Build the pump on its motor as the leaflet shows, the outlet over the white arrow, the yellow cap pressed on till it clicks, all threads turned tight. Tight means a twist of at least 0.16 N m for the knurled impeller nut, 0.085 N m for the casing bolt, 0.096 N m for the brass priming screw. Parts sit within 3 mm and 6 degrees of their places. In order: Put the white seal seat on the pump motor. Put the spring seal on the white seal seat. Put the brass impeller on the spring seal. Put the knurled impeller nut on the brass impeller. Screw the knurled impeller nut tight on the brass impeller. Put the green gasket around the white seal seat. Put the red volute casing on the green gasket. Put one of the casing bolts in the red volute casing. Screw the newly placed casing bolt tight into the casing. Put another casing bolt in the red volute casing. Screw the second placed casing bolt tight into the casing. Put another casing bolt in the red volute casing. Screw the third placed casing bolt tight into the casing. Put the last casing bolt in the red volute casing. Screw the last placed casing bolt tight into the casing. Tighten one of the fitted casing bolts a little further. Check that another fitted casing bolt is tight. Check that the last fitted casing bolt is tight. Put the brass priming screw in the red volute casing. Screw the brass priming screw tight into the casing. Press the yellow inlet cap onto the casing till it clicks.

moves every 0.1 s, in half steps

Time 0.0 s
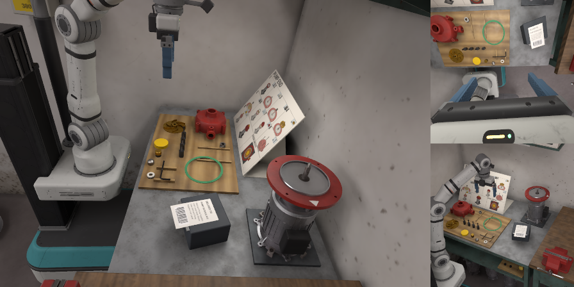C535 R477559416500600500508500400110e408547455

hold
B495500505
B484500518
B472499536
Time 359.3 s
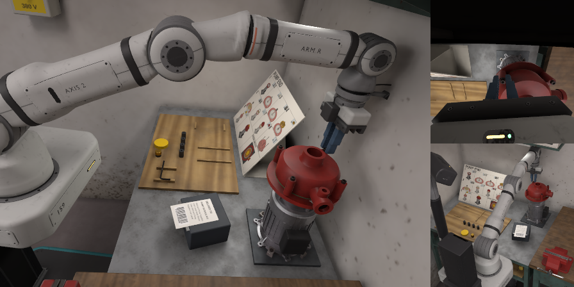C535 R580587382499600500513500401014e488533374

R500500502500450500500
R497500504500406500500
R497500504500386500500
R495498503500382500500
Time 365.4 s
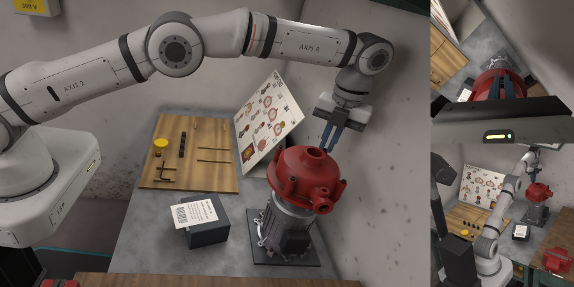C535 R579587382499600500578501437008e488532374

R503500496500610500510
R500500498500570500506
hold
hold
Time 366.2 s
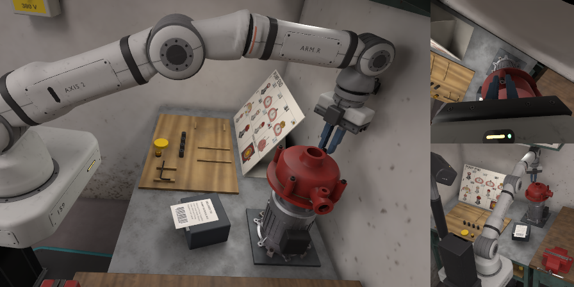C535 R580587382499600500566501425014e488532374

R495498503500390500486
R498500502500430500500
hold
hold
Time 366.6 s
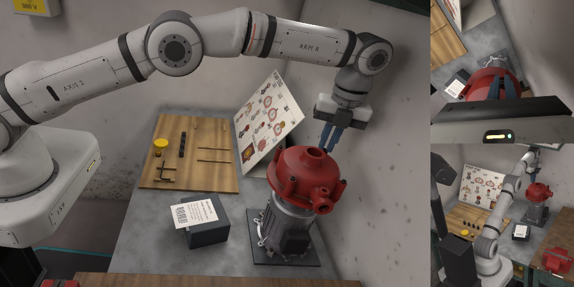C535 R579587383499600500595501469009e487531374

R500500498500508500500
R502500498500550500500
R503500496500594500500
R503500496500616500500
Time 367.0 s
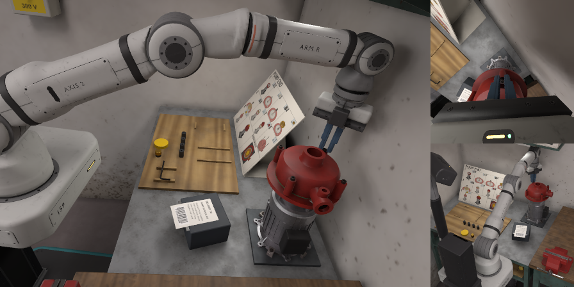C535 R579587382499600500578501437009e488532374

R503500496500610498510
R502500498500568500505
R500500498500526500500
R500502500
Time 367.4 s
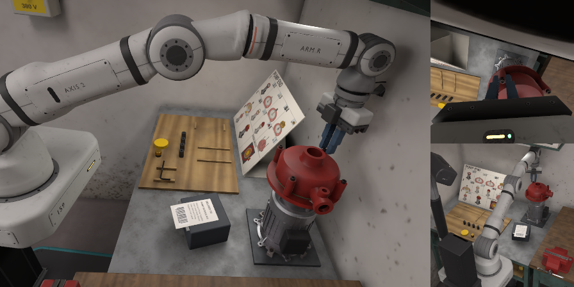C535 R580587382499600500535500406013e488533374

hold
hold
hold
hold
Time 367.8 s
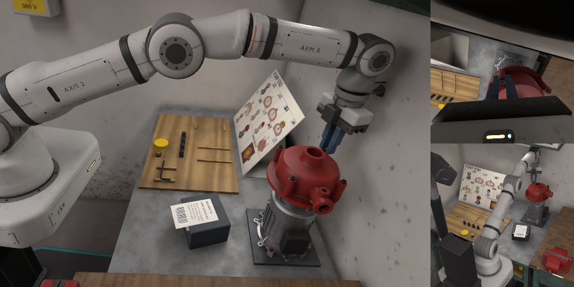C535 R580587382500600500535500406013e488532374

R498498502500450500500
R497498504500400500500
R497498504500382500500
R495500503500390500487
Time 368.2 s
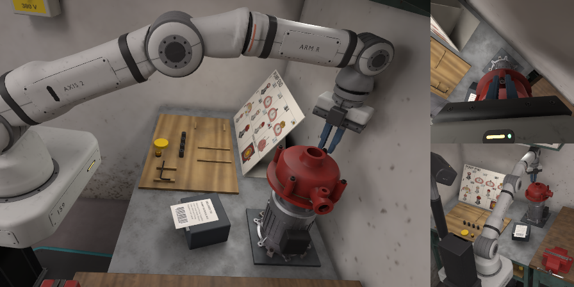C535 R579587382500600500581500441013e487532374

R498500502500430500500
hold
hold
R500500500500508500500
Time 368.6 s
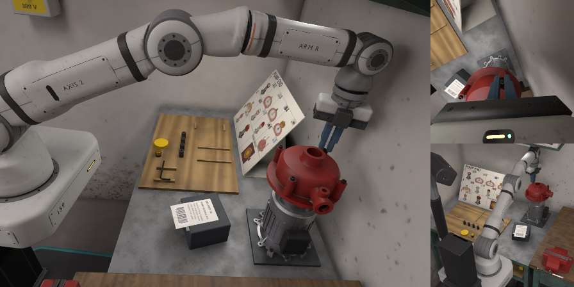C535 R579587383500600500595501469008e487531374

R502500498500550500500
R503500496500596500500
R503500496500616500500
R503500496500610500510
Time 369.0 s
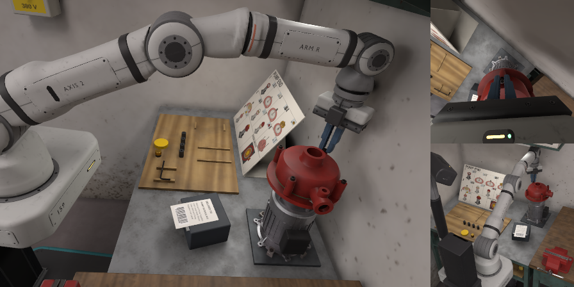C535 R579587382500600500562501422008e488532374

R500500498500568500505
R500500500500524500500
R500500500500504500500
hold
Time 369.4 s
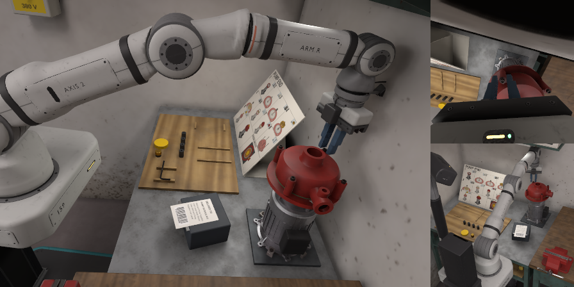C535 R580587382499600500535500406019e488532374

hold
hold
hold
R500498500500492500500
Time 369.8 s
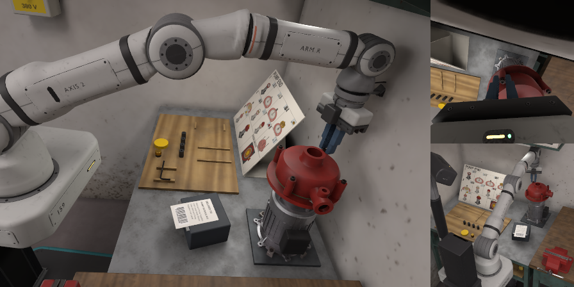C535 R580587382499600500535500406013e488532374

R498498502500450500500
R497500504500406500500
R497498504500386500500
R498500502500390500487
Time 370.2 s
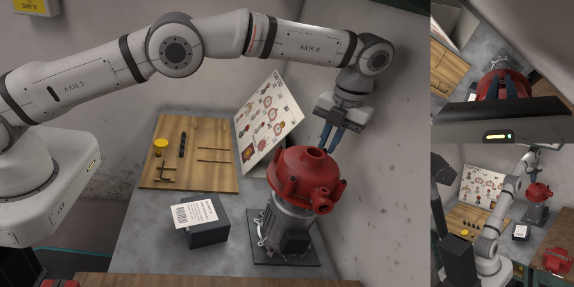C535 R579587382499600500581501441013e488532374

R498500502500430500500
hold
R500498500
R500498500500508500500
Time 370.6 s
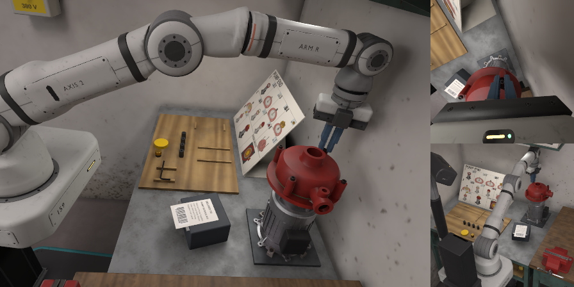C535 R579587383499600500595501469009e487531374

R502498498500550500500
R502498498500596500500
R503498496500616498500
R503498496500610498510
